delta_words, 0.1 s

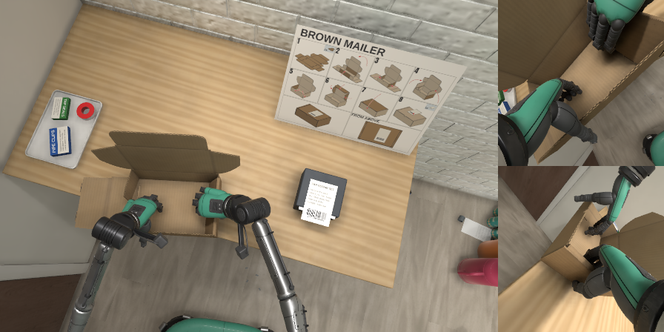R -96 997 142, -1 97 23, -100 -2 6, 30, tips 15 28 124, 21 74 125, 4 73 124, -12 71 121, -27 73 109. L -271 993 93, -7 96 -28, -24 -29 -93, 92, tips 15 9 124, 21 -96 126, 4 -100 124, -12 -94 122, -27 -94 108. Base. Camera 1874, 0 97 25, 100 0 0

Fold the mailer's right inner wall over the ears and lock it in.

R right 1 down 3 away 2 tipnear 2 cw 1 tipright 2 close 30t505539480i499481495m500490497r500495499l500502500 L left 1 down 9 near 1 tipnear 2 close 1t500498501i500498499m500500501r500500500l500498500 B500500500
